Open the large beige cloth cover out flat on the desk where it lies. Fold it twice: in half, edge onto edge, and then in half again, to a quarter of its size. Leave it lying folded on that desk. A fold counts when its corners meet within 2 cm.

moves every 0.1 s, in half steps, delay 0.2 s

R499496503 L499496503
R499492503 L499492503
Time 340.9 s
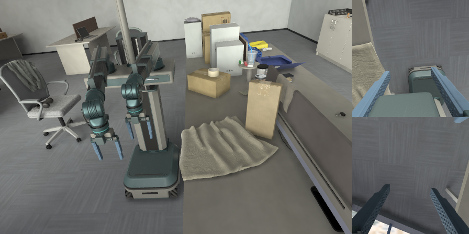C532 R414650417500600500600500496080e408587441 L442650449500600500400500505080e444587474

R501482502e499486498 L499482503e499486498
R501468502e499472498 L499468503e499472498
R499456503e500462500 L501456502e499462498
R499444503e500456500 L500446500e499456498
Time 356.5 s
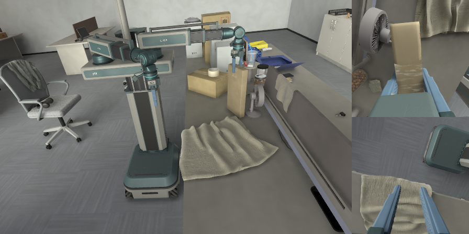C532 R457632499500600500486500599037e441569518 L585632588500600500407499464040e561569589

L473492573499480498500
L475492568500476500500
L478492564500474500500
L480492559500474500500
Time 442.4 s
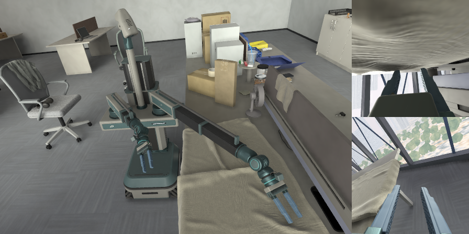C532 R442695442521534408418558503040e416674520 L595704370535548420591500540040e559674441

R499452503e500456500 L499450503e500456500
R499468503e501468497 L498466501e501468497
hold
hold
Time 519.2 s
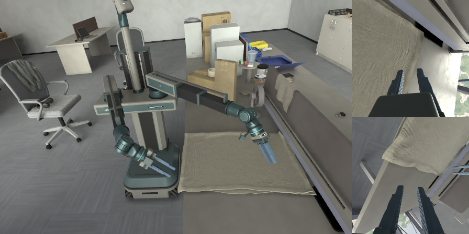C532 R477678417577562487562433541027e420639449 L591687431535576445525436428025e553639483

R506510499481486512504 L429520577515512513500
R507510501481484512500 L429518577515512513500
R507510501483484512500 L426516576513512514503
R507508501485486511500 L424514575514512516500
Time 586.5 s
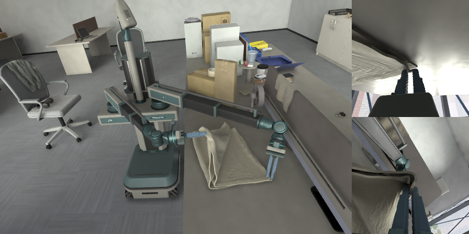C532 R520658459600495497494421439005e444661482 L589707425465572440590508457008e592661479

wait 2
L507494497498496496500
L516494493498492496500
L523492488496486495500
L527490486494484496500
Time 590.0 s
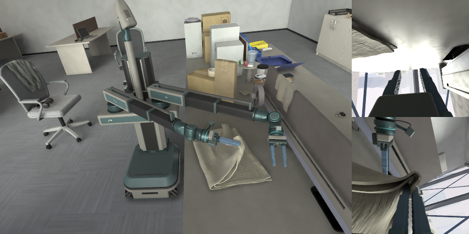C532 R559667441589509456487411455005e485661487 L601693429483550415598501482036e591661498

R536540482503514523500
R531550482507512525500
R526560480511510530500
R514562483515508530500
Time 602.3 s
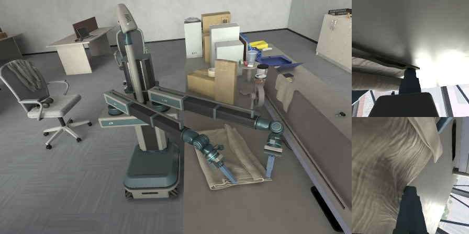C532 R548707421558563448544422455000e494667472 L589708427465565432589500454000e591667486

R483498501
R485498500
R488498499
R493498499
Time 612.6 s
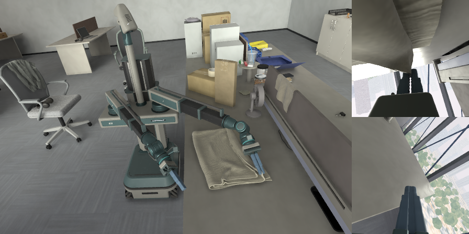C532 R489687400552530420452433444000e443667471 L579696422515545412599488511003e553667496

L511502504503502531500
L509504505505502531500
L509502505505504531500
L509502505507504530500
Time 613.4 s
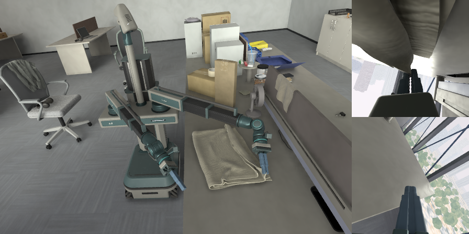C532 R489687400552530420452433444000e443667471 L584698424490549413594534508003e572667495

L511502504512506527500
L511506506515508524500
L511508506517510519500
L510508507515510513500
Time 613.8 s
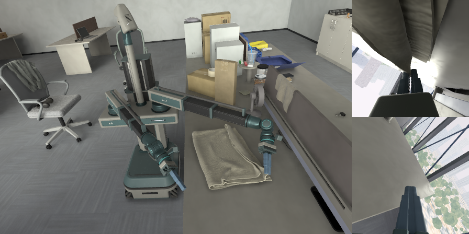C532 R489687400552530420452433444000e443667471 L586700424475551417584553508003e583667492

L506506504510508509500
L502500504506504504500
hold
hold
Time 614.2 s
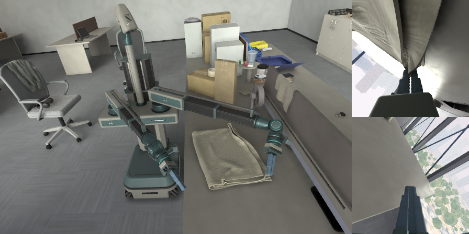C532 R489687400552530420452433444000e443667471 L589703425464555425578562508003e592667489

hold
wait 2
L503498497500500496500
L508500492501500493500
L508502492500500491500
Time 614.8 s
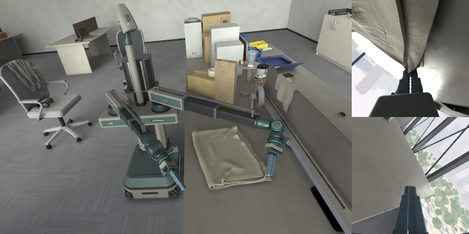C532 R489687400552530420452433444000e443667471 L589703425464556425578562508003e592667488

L507500495500500491500
L504498498
hold
hold
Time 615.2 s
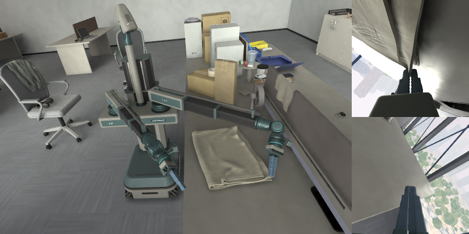C532 R489687400552530420452433444000e443667471 L591704423467558426582557508003e592667487

hold
L499494503500500500511
hold
hold
L498494501
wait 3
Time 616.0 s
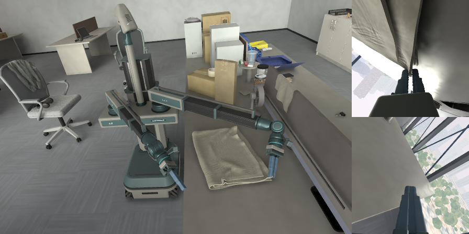C532 R489687400552530420452433444000e443667471 L591705424467559426582557508013e592667487

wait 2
L503496501499502492500
L504496500495504485500
L507496497492506477500
L509496496492508471500
L511496495492508471500
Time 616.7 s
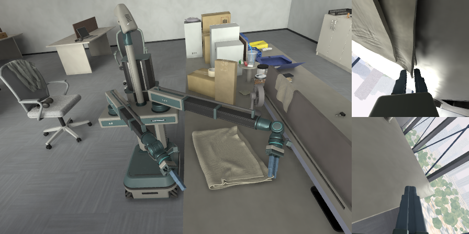C532 R489687400552530420452433444000e443667471 L592705423469559425585552506014e592667487

L513496494492510471500
L515496494492512471500
L517494495494512472500
L517494495495512474500
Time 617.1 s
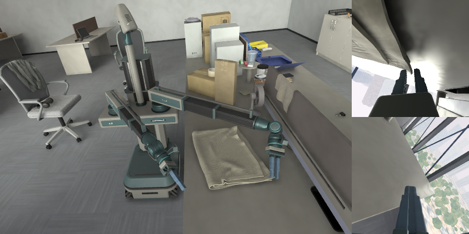C532 R489687400552530420452433444000e443667471 L594705422477560423594533498014e590667487

L515494494496512476500
L511494495496510480500
L508492499496506486505
L501484502492500491500
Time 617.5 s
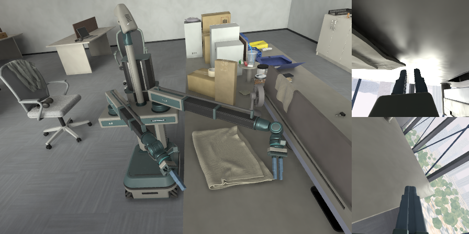C532 R489687400552530420452433444000e443667471 L598706420482560422598514487014e590667486

L493474505487494495513
L479464511483490496500
L467462519483488496512
L455468522487488495500
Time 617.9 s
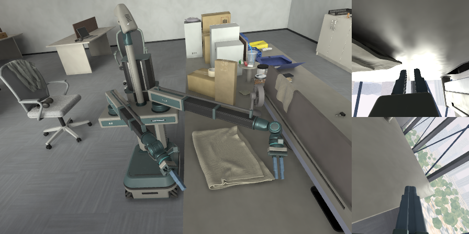C532 R489687400552530420452433444000e443667471 L599703420486557419599505486020e588667487

L450478524491488495503
L450484524495488498500
L455486522496490500500
L463488516497492499500
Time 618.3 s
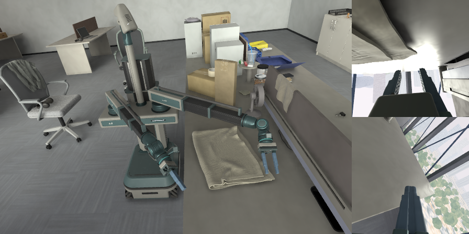C532 R489687400552530420452433444000e443667471 L591699424494549413600501494035e574667496

L473490514497494499500
L486492508
L495494504499500498503
hold
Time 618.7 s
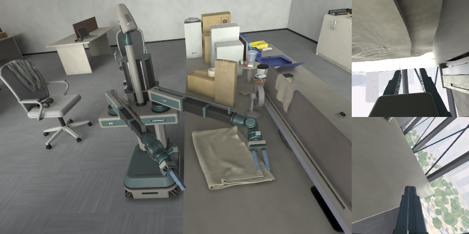C532 R489687400552530420452433444000e443667471 L582697428501546411600500501035e563667501

L498494501500500500500
hold
hold
hold
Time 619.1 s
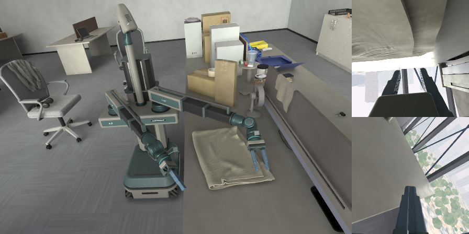C532 R489687400552530420452433444000e443667471 L582697428501546411600500501038e562667501

L477492497500498500500
L452490495497498499500
L428488490497498499500
L418486488496496500500
L413488486
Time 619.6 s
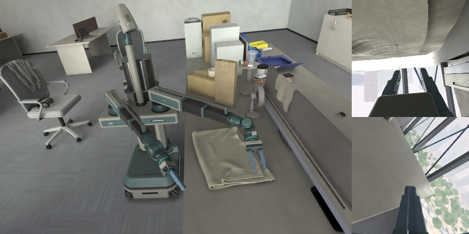C532 R489687400552530420452433444000e443667471 L577696427502545411600500502038e557667501

L414490488498496501497
L413494486500494500497
L413498486502494499500
L418500488503496501500
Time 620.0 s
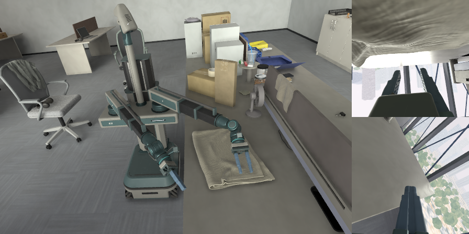C532 R489687400552530420452433444000e443667471 L559695424504543410600500505038e540667500

L426500491503496501500
L440500492
L454498494502498499500
L475498498
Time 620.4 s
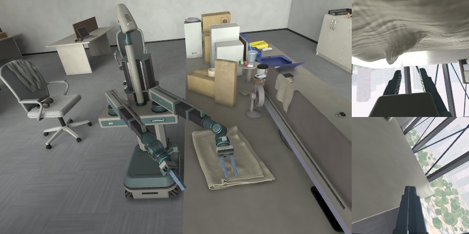C532 R489687400552530420452433444000e443667471 L542696421508545411600500509035e522667498

hold
hold
hold
hold
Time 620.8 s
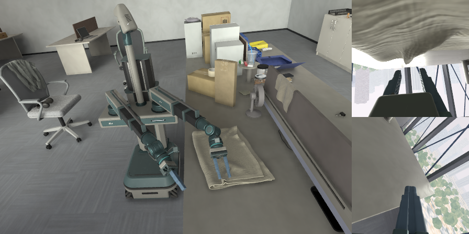C532 R489687400552530420452433444000e443667471 L535696420509545411599500510035e516667497

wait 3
L502506504506500499500
L502518504512500501500
L501530502519500503500
L499536503523500503500
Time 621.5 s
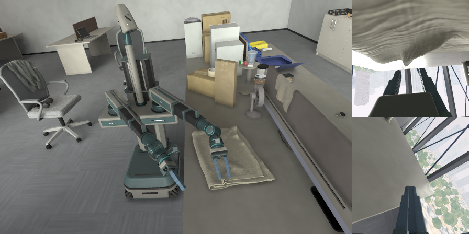C532 R489687400552530420452433444000e443667471 L536698420509548413600500510035e517667496

L500530504521500502500
L500518504513500501500
L499508503
L498500501
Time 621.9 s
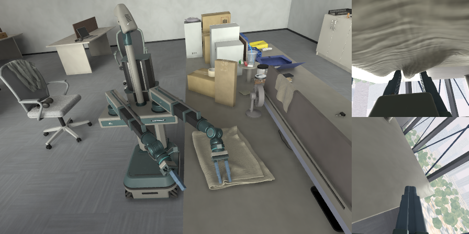C532 R489687400552530420452433444000e443667471 L536705420508560420599500510035e518667492

L498496501502500499500
hold
L498496501502500499490
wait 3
L501496502502500499496
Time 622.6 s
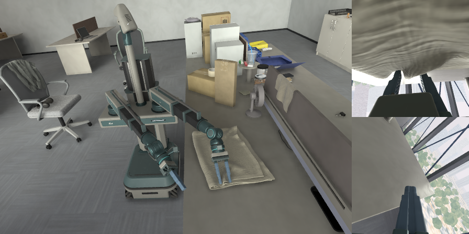C532 R489687400552530420452433444000e443667471 L536706420508561421600500510035e518667491

hold
hold
L498496501500500500490
L498496501500500500490
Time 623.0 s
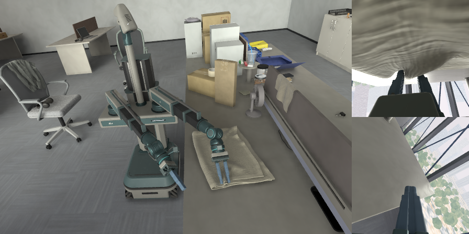C532 R489686400552530420452433444000e443667471 L536706420508561421600500510024e518667491

L499496503500500500497
hold
hold
hold
hold
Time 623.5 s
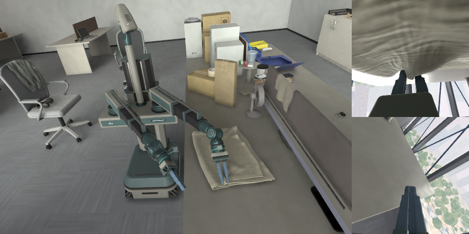C532 R489687400552530420452433444000e443667471 L536706420508561421600500510014e518667491

hold
L500496500502500499493
L500496500502500499493
L498496501500500500495
L498496501500498500495
L498496501500498500495
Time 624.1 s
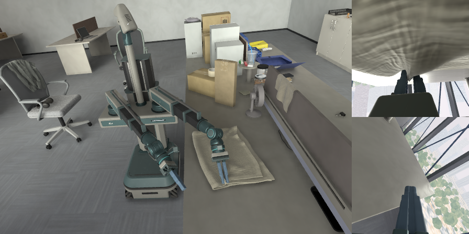C532 R489686400552530420452433444000e443667471 L536706420508561421600500510010e519667491

hold
hold
hold
hold
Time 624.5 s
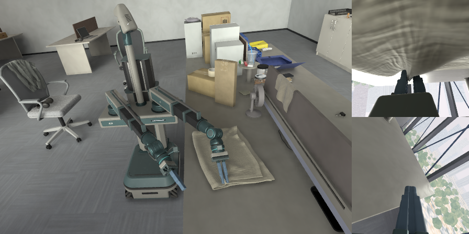C532 R489686400552530420452433444000e443667471 L536706420508561421599500511009e518667491

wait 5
L496494502
L494494501
L489492500499500498500
L485490500497500499500
L487490499
L491492500
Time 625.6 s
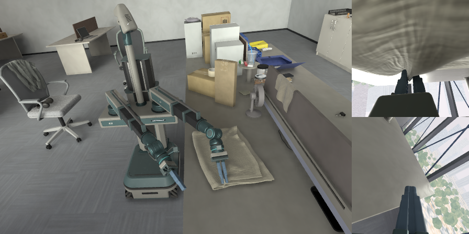C532 R489687400552530420452433444000e443667471 L535706420508561421599500511008e517667492

hold
hold
hold
L496494502
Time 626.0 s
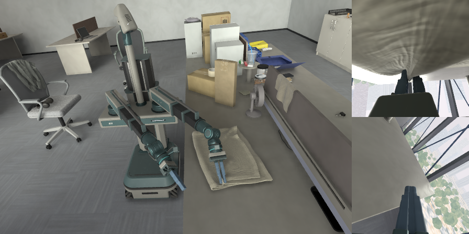C532 R489687400552530420452433444000e443667471 L533705420508560420599500511008e515667492

L495494502500500500510
L496494502500500500504
L498496501
hold
hold
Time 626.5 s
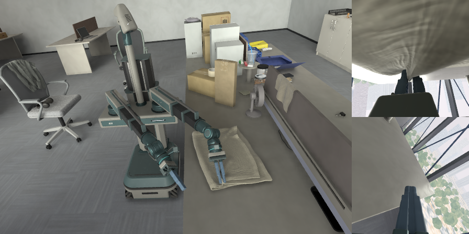C532 R489687400552530420452433444000e443667471 L533705420508559420599500511008e515667492

hold
L498494501500500500509
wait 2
L499496503
hold
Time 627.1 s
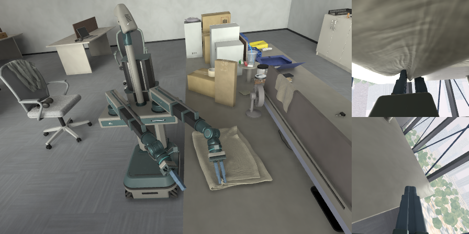C532 R489687400552530420452433444000e443667471 L533705420508559420599500511018e515667492

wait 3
L501480502493500499503
L505464502484502498506
L522452506477502497500
L543448508475504498507
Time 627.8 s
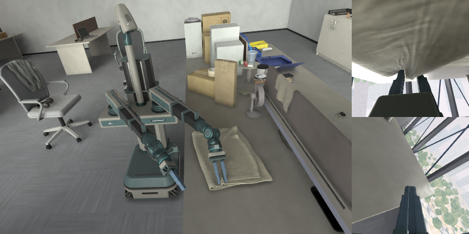C532 R489687400552530420452433444000e443667471 L533704420509558419599500511022e515667493

L564460511482504499500
L576476515491504500503
L581490515497506499500
L581498515502506499500
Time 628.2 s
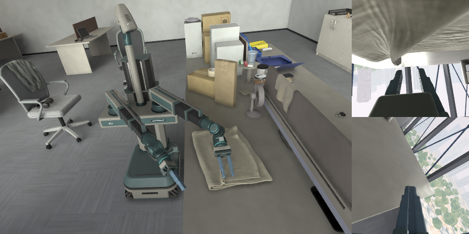C532 R489687400552530420452433444000e443667471 L542695421507544411600500508031e523667498

L581504515504506500500
L579508516506506499503
L576510515508504499500
L568512512509504500500
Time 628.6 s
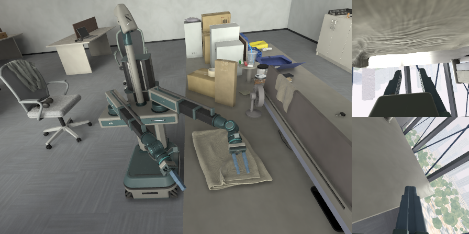C532 R489687400552530420452433444000e443667471 L560695424503544410600500504034e541667500

L554508509509504500500
L539504509
L518500507
L506496504502500499500
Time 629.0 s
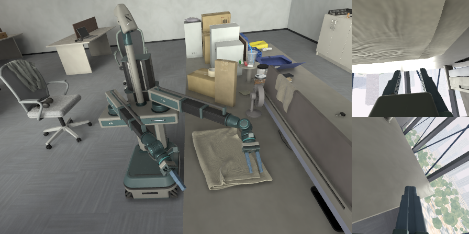C532 R489687400552530420452433444000e443667471 L575699427500549413600500500037e557667499

hold
hold
L497502499504500500500
L497510497509500500496
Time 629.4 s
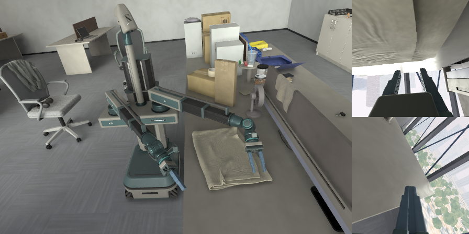C532 R489687400552530420452433444000e443667471 L578699428500550414600500500037e560667499

L496518495514502503500
L497524497517502504495
L499520498514502503500
L498512501510502502500
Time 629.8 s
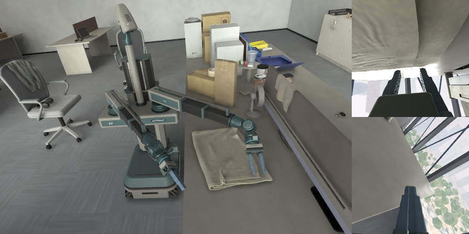C532 R489687400552530420452433444000e443667471 L578703427498556417600502499037e560667497

hold
L498498501502500499500
hold
hold
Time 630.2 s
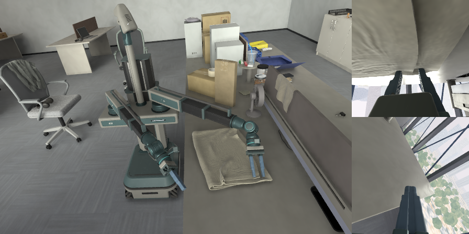C532 R489687400552530420452433444000e443667471 L578706426497561421600503498032e562667494

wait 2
L496496502500500500490
L492496501500500500490
L489496500502500499490
L489496500
L490496502500500500490
L490494502500500500490
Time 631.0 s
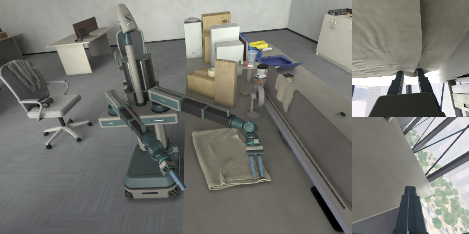C532 R489686400552530420452433444000e443667471 L576706426497561421600503498022e561667494

L490496502500500500492
L490496502502500499494
hold
hold
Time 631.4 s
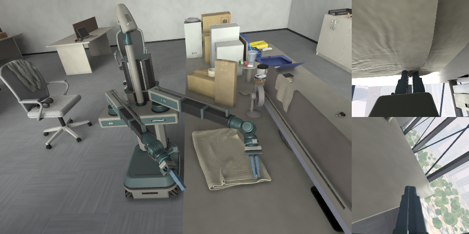C532 R489687400552530420452433444000e443667471 L575706426497561421600503498007e559667494

hold
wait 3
L500488500495500504500
L502478499491498508500
L504472498489498514500
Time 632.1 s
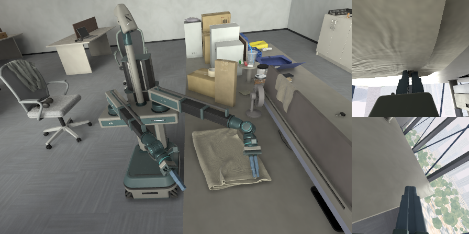C532 R489686400552530420452433444000e443667471 L574706427497561421600503499005e558667494

L505466498486498517500
L510468498487496519500
L511472500489496520500
L511476500493496523500
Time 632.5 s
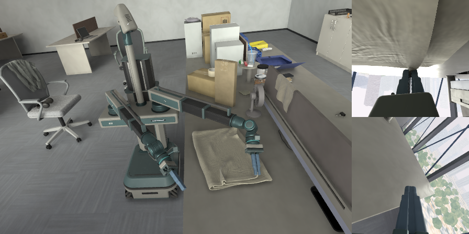C532 R489687400552530420452433444000e443667471 L576701426492553415599514500004e562667496

L510478498495496524500
L512480497497498523500
L513482499497498523500
L513480499497498523500
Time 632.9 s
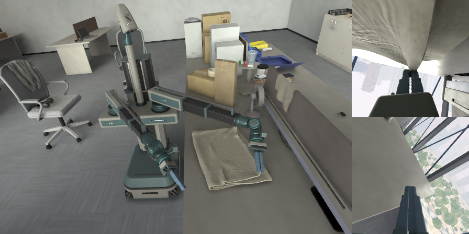C532 R489687400552530420452433444000e443667471 L578697425486547413595531501004e567667497

L511480500497498523500
L511482500499498522500
L510482498500498520500
L508484499498498516500
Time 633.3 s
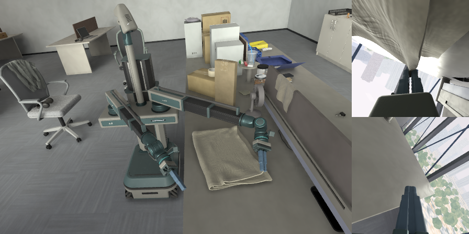C532 R489687400552530420452433444000e443667471 L581694425480542412588547502004e574667497

L506486499499498512500
L503490501
hold
L499494503500500500500
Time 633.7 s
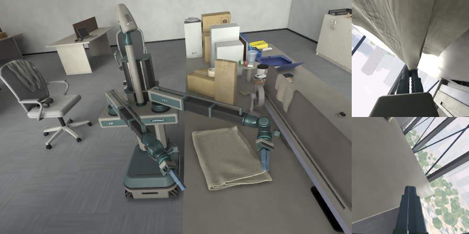C532 R489687400552530420452433444000e443667471 L583692424476539411582556503004e579667496

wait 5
L502500499505502502500
L505508498509504505500
L510512498511506506500
L510516498514506507500
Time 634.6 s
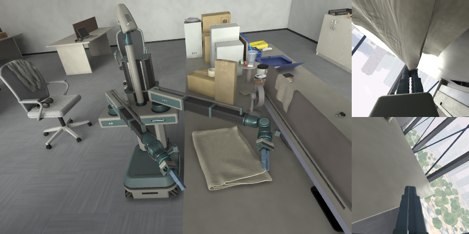C532 R489687400552530420452433444000e443667471 L583693424475540412582557503004e580667496

L512520497516506506500
L509522496517508504500
L507520497516508502500
L507518497515508500500
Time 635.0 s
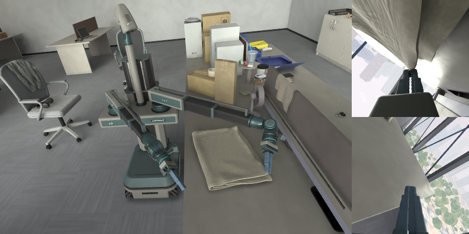C532 R489687400552530420452433444000e443667471 L586697423470546416579561505004e586667492

L506514499513506501500
L504508500509504500500
hold
hold
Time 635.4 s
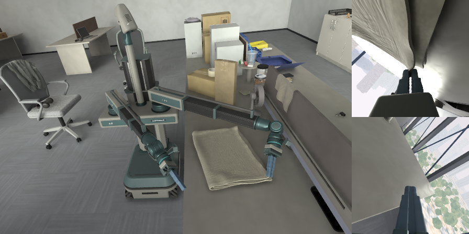C532 R489687400552530420452433444000e443667471 L588702422464555425579561508004e591667486

hold
L503498501502500495500
L507502501501500493500
L504500500501500493500
